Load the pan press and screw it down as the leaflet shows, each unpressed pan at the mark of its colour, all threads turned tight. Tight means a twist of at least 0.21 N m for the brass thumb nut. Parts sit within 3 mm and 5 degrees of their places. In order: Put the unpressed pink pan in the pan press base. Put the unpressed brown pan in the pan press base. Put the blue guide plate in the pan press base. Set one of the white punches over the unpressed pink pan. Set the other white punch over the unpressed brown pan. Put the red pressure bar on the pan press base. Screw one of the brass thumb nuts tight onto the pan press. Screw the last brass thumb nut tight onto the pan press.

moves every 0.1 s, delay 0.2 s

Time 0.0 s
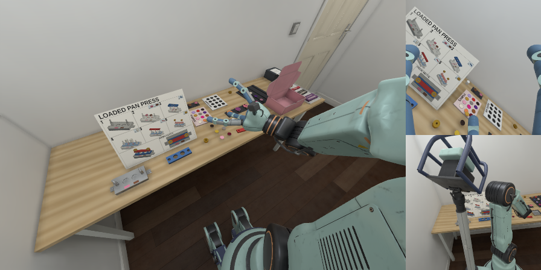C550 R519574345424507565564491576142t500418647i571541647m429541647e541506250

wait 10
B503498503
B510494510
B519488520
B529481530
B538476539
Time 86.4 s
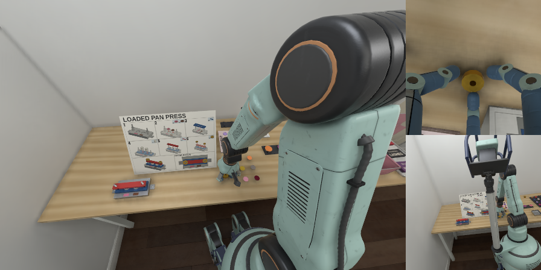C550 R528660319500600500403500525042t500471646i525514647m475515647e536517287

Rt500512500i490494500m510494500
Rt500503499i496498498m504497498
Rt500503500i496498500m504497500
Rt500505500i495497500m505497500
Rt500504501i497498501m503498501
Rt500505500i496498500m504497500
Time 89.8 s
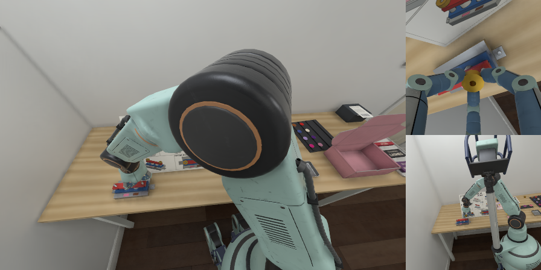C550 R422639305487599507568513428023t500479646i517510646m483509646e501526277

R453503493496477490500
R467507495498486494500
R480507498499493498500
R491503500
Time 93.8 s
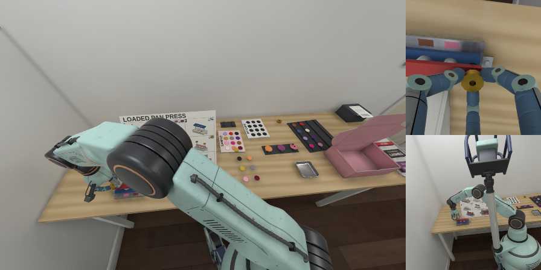C550 R403646303500600500419500558023t500479646i517509646m483509646e479548278

R501500500500552500500
R501500500500553500500
R500500500500551500500
R500500500500551501500
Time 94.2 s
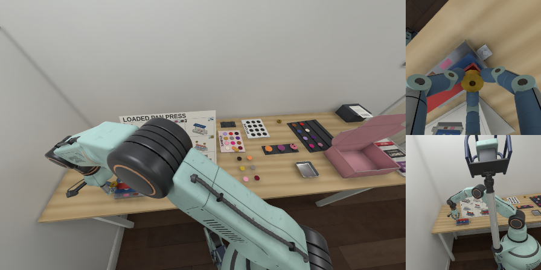C550 R403646303500600500474500596023t500479646i517509646m483509646e479548278

R501500500500553501500
R501500500499553500500
R500500500499553500500
R500500499500553500500
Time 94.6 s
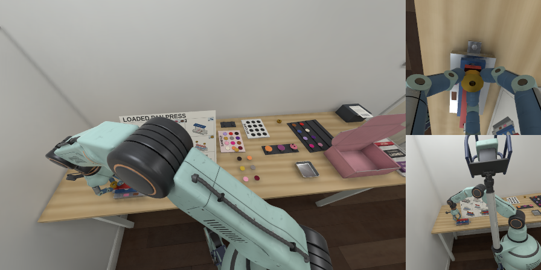C550 R404646303500600500548500587023t500479646i517509646m483509646e480548278

R500500499500552500500
R500501499500551500500
R500500500500549500500
R500500500500531500500
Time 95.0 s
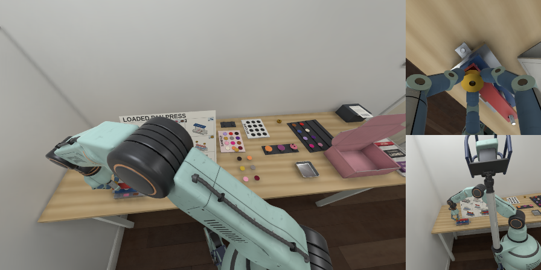C550 R404646302500600500598500518023t500479646i517509646m483509646e480547278

R500500500500511500500
hold
hold
R499499501500498500500t500509496i492494496m508494496
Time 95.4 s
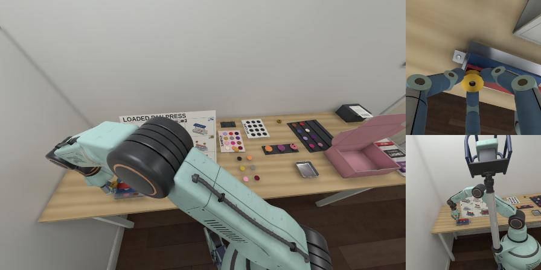C550 R404646302500600500600500491023t500479646i517509646m483509646e480547278

R498498501500496500500t500503499i497498499m503498499
R498498501500495500500t500499500i501500500m499500500
R499499500500495500500t500496500i503501500m498501500
R499499500500494500500t500494500i505501500m497502500
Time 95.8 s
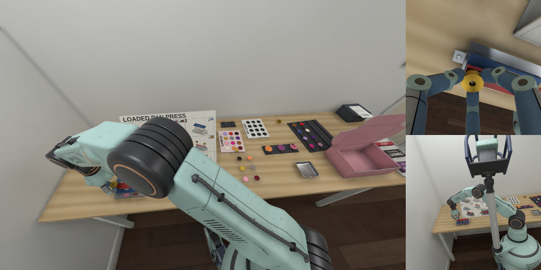C550 R404646303500600500600500495025t500479646i517511646m481510647e479548278

R499499500500491500500m497501499
R500500500500482500500t500498500
R500501500500471500500i502501500m498501500
R500500500500460500500i502501500m498502500
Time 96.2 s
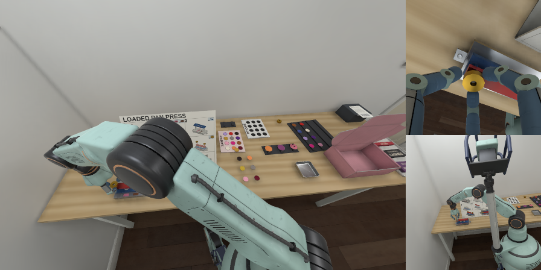C550 R403645303500600500599500512034t500473646i521512646m478511646e479548278

R500500500500451500500i502501500
R500500500500448500500i501501500
R500500500500449500500t500499500
R500500500501447500500i500501500
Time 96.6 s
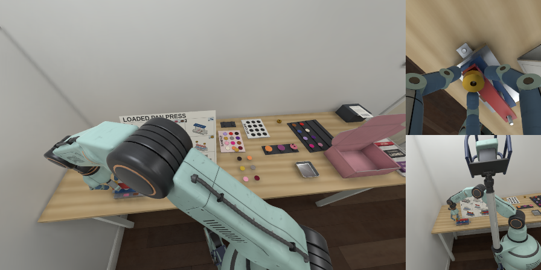C550 R403646303500600500577500564036t500474646i523513646m477513646e479548278

R500500500501447500500
R500500500500447500500
R500500500500447500500
R500501500500447500500
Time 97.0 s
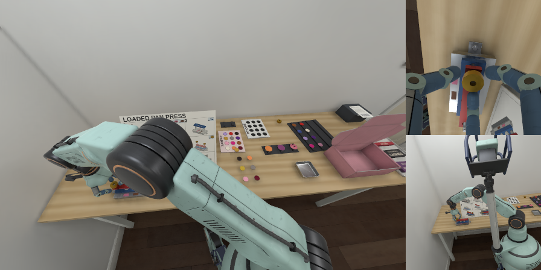C550 R403645303500600500508500600038t500473646i523513647m477513646e479548278

R500500500500447500500
R500500500500449500500
R500500500500447500500
R500500500501447500500
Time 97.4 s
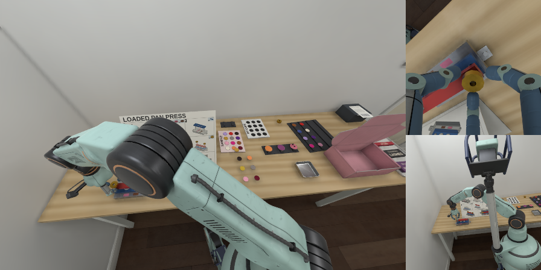C550 R403646303500600500428500570038t500473646i523513647m477513646e479548278

R500500500501448500500
R500500500500447500500
R500500500500448500500
R500500500500448500500
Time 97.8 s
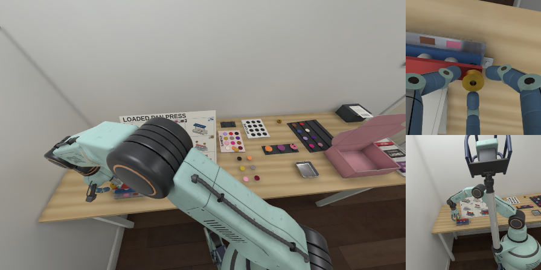C550 R403646303500600500400500508038t500473646i523514647m477513646e479548278

R500500500501447500500
R500500500501447500500
R500500500500447500500
R500500500500448500500
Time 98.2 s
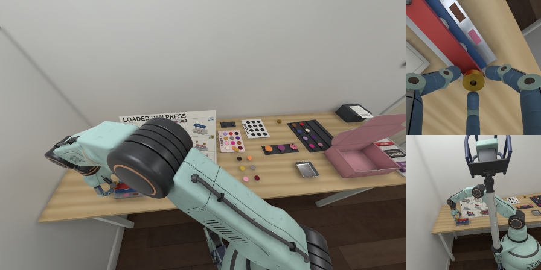C550 R403646303500600500424500435038t500473646i523514647m477513646e480548278

R500500500501447500500
R500500500501447500500
R500500500500447500500
R500500500500447500500
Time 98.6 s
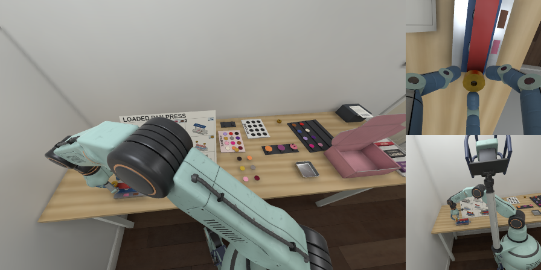C550 R403646303500600500502500400038t500473646i523514647m477513646e479548278

R500500500501448500500
R500500500501448500500
R500500500500451500500
R500500500500470500500
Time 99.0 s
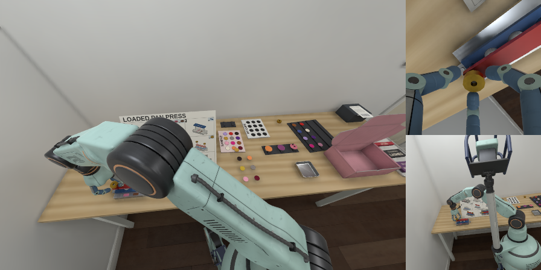C550 R403646303500600500565500424038t500473646i523514647m477513646e479548278

R500500500500490500500
R500500500500498500500
hold
hold
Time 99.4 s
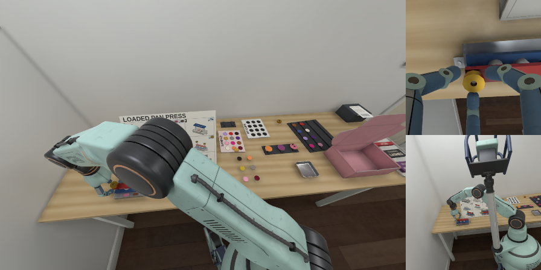C550 R403646303500600500588500453038t500473646i523514647m477513646e479548278

R500500499500501500500t500505500i496497500m505498500
R501500499500502500500t500510500m508496500
R501500500500503500500t500507500m504498500
R500500500500503500500t500504500i496498500m504498500
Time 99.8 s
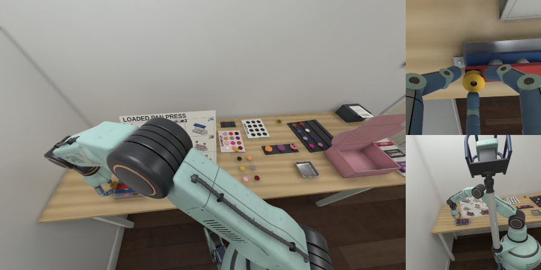C550 R403646302500600500588500452031t500477646i521512647m480512646e479548278

R500501500500503500500t500498500i496498500m500501500
R500500500500504500500t500503499i497499499m503498499
R500500500500506500500t500508497i493496496m508495496
R500500500500510500500t500508497
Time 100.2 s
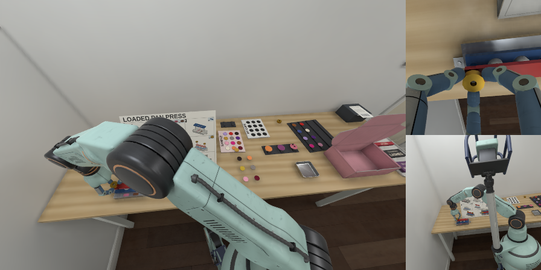C550 R403646303500600500585500447026t500479647i518510647m482511647e479548278

R500500500500521500500t500507497i492496496m509495496
R500500500500534500500t500507497i491496496m509494496
R500500500500544500500
R500500500500550500500i491497496
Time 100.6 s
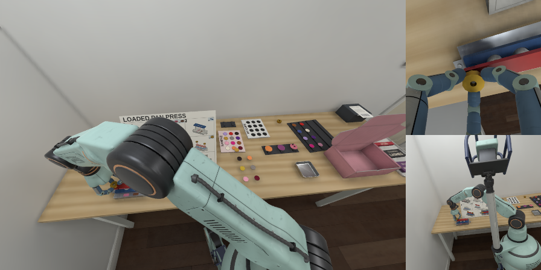C550 R403646303500600500565500424024t500480646i518509646m483511646e480548278

R500500500499551500500t500508497i489496495m509493495
R500500500499551500500t500509496i488496494m511492494
R500500500500553500500t500510496i486495494m512491494
R500500500500552500500
